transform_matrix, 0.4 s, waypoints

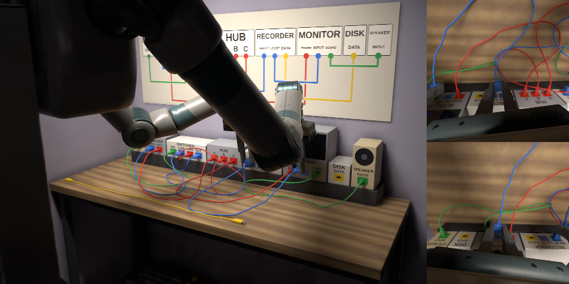R 737 -94 108, 27 4 -96, -7 100 2, 20. L 694 78 114, 26 9 -96, -33 94 0, 20. Base. Camera -337 -777 515, 69 68 -24, 70 -72 -3
right matrix: -0.960 -0.072 0.271 0.737 -0.065 0.997 0.036 -0.094 -0.273 0.017 -0.962 0.108; gripper: 0.020
left matrix: -0.907 -0.334 0.256 0.694 -0.323 0.942 0.088 0.078 -0.270 -0.003 -0.963 0.114; gripper: 0.020
base: 0.000 0.000 0.000

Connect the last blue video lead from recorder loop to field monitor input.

right matrix: -0.943 -0.196 0.268 0.758 -0.187 0.981 0.061 -0.091 -0.275 0.008 -0.961 0.085; gripper: 0.000
left matrix: -0.942 -0.201 0.270 0.723 -0.192 0.980 0.060 0.063 -0.277 0.005 -0.961 0.086; gripper: 0.000
base: 0.000 0.000 -0.001
